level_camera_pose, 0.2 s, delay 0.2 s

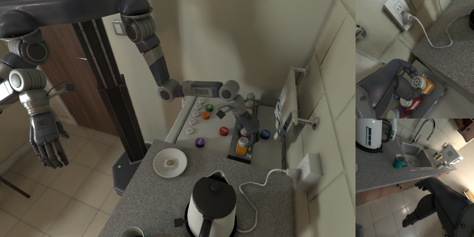R -414 489 371, 0 100 0, 32 0 -95, 96, tips 15 -12 123, 21 106 124, 4 106 125, -13 107 122, -28 104 102. L 247 665 512, 0 100 0, -75 0 66, 33, tips 14 -21 124, 24 -69 125, 6 -69 125, -10 -42 56, -22 -42 51. Base. Camera 791, -5 71 71, 100 7 0
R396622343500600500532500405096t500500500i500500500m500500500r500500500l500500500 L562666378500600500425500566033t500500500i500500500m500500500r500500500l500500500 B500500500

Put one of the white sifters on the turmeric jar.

L562667378500600500425500566035t500502500i500499500m500498500l501501501
